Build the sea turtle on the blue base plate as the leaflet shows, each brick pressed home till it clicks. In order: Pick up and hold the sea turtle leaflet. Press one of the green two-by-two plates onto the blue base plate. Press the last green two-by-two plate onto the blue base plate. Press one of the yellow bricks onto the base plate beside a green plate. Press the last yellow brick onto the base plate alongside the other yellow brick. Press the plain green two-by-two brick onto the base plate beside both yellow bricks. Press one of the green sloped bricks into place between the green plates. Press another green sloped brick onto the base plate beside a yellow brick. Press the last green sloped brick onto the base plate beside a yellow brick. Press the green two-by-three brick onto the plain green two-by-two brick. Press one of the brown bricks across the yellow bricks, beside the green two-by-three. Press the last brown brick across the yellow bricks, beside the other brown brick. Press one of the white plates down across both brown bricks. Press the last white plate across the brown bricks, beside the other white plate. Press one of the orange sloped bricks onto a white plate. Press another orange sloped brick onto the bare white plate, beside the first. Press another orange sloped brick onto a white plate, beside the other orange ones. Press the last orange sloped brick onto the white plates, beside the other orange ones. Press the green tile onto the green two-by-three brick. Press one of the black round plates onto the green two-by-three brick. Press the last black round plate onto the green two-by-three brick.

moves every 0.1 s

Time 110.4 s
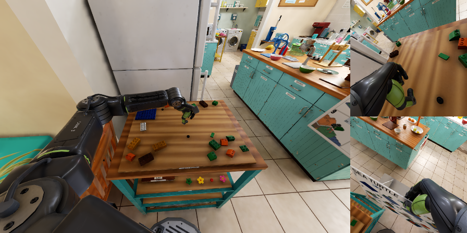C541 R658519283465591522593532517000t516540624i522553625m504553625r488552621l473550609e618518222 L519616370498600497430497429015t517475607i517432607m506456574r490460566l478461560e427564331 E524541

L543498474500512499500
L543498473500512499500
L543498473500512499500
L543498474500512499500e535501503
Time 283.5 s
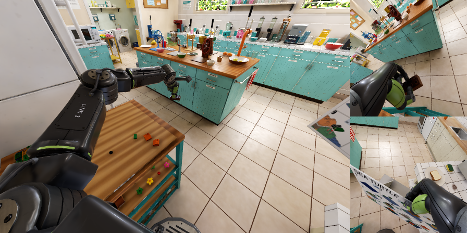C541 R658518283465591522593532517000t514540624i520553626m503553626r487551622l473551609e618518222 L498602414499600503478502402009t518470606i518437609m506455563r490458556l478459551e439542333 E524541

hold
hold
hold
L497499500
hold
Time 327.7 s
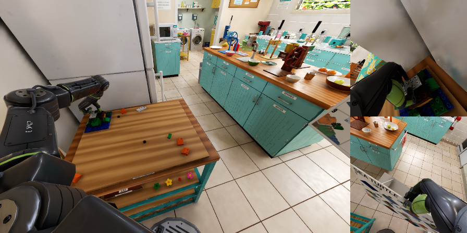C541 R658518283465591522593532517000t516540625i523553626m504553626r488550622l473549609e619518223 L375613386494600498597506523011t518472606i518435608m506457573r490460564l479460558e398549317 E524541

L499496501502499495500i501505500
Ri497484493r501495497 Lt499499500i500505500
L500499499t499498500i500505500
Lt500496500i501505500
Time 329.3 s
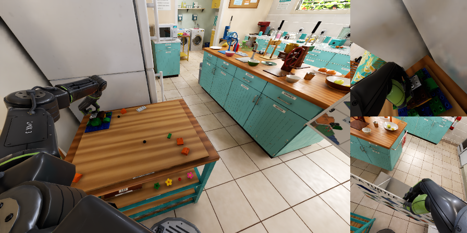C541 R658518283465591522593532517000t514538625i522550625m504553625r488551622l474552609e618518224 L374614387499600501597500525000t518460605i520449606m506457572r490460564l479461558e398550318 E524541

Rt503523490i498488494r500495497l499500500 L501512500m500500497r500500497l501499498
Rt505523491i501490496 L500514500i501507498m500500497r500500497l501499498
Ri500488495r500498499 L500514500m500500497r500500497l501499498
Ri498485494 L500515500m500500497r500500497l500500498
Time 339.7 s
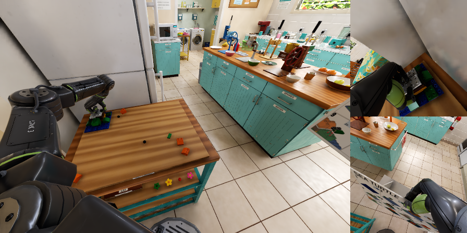C541 R658518283465591522593532517000t514541624i519553626m504554626r487553622l473552609e619518222 L382613387496600500597504523008t518470606i518439608m507456567r490458560l479460554e400550318 E524541

L499501499
hold
L500500499
L500500499
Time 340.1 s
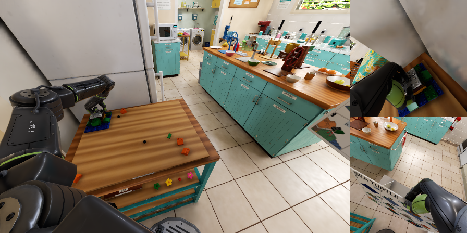C541 R658518283465591522593532517000t514541624i519553626m504554626r487553622l473552609e619518223 L382614387496600500597504523008t517470606i518439608m507456567r490458560l479460554e400550318 E524541

L500501499
Rt505520492r500498499
hold
Li501503498
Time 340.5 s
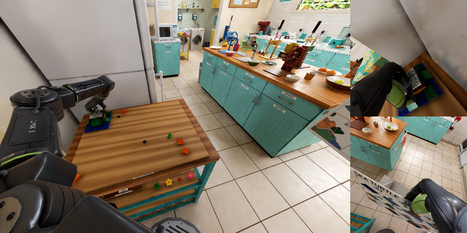C541 R658518283465591522593532517000t515541624i519553626m504554626r487553622l473552609e619518223 L382614388496600500597504523008t517470606i518438608m507456567r490458560l479460554e400550318 E524541

Li501504498
Li501503498
L499499499i500501500
L499497499t500501500i500499500
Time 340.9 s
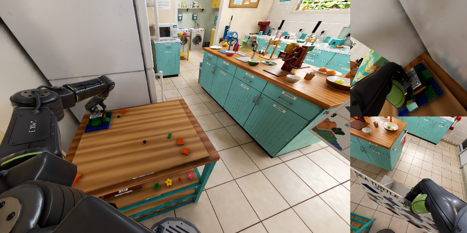C541 R658518283465591522593532517000t515541625i519553626m504554626r487552621l473552609e619518223 L382614387496600500597504523008t518470606i518438608m507456567r490458560l479460554e400550318 E524541

L499494499t499504500i499497500
L500491499t499505501i499495500
L500493499t500502500i499495500m500500502r500500502l500500502
Lm500500505r500502503
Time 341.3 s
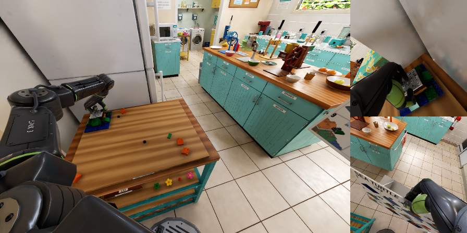C541 R658518283465591522593531517000t515541625i519553626m504554626r487552621l473552609e619518222 L382612387496600500597504523014t517475607i517434608m507456567r490459560l479460554e400550318 E524541

Lm500500505r500502503
Li500499500m500500504r500501503l500500502
Lt500495500i500505500m500500503r500500503l500501504
L500499500500500498500
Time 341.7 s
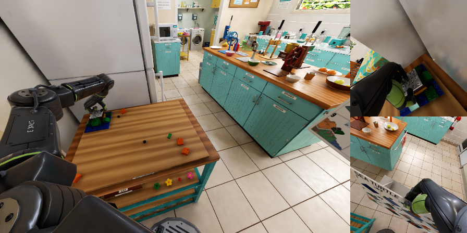C541 R658518283465591522593532517000t515541625i519553626m504554626r487552621l473552609e619518222 L382612387496600500597504523013t517473606i517433608m507456573r490460565l478461558e400550318 E524541

L500498501500500496500i501505500
L499498501t500498500i501505500
Li501505500
L500499499t500498500i500505500
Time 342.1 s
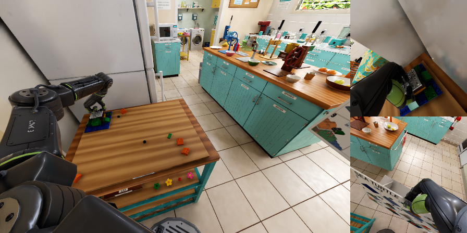C541 R658518283465591522593532517000t515541625i519553626m504554626r487552621l473552609e619518223 L382612388500600500597500523005t517469606i518440608m507456574r490460566l478461560e400550318 E524541

Lt500497500i500505500
Lt500496500i500505500
Lt500496500i501505500
Lt500497500i500504500
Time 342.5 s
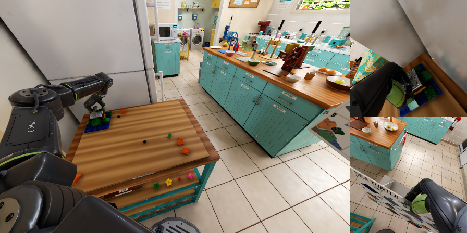C541 R658518283465591522593532517000t515541625i519553626m504554626r487552621l473552609e619518223 L382612388500600500597500523000t517465607i519445608m507456574r490460566l478461560e400550318 E524541

Lt500497500i500503500
Lt500497500
L500502499t500496500
L500505499t500495499i500501499
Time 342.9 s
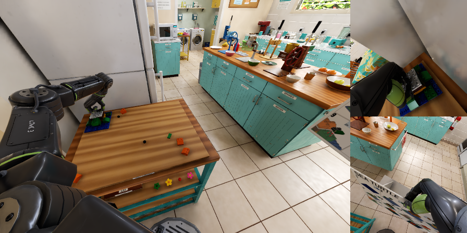C541 R658518283465591522593532517000t515541625i519553626m504554626r487552621l473552609e619518223 L382612388500600500597500523000t517461607i519448609m507456574r490460566l478461560e400550318 E524541

L500506499t500499499i500502499
L500506499t501498498i501503498m500500498r500499499l501500498
L500508499m500500497r500500498l501500497
L500510500t501495498i501505498m500500497r500500497
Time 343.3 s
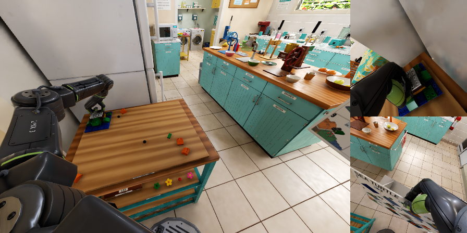C541 R658518283465591522593532517000t515541625i519553626m504554626r487552621l473552609e618518223 L382614388499600500597501524000t517460606i520449606m507456573r490460565l479461559e400551319 E524541

L501512500t501493496i501507497m500500497r500500497l500500497
L501513500t501493497m500500497r500500497
L500514500m500500497r500500497l501499498
L500515500m500500497r500500497l501499498
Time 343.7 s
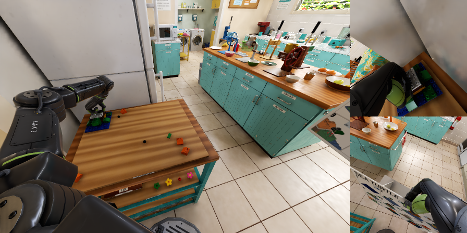C541 R658518283465591522593532517000t515541625i519553626m504554626r487552621l473552609e618518224 L381615389499600501597501524000t518460605i520449605m507456569r491460561l479461555e400551320 E524541

L500516500m500500497r500500497l500499498
L499516500m500500497l500500498
Lm500500497r499499498l500499498
hold
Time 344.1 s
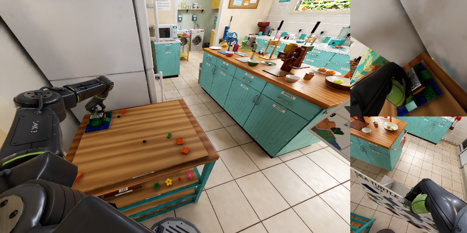C541 R658518283465591522593532517000t515541625i519553626m504554626r487552621l473552609e618518224 L381615389498600502597501524000t518460604i520449605m507456565r490460558l479460552e400552320 E524541

L500516501m500499498l500499499
Lr500499499
Ll500499499
L500518501r500499499
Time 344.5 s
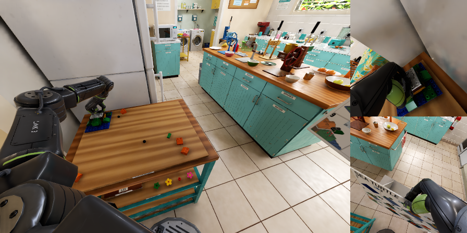C541 R658518283465591522593532517000t515541625i519553626m504554626r487552621l473552609e618518225 L381615390498600502597501524000t518460604i520449605m507455563r490459557l478459551e400552321 E524541

Rt506520492r500499500 L500520501r500498499
L500521500
hold
L499521501
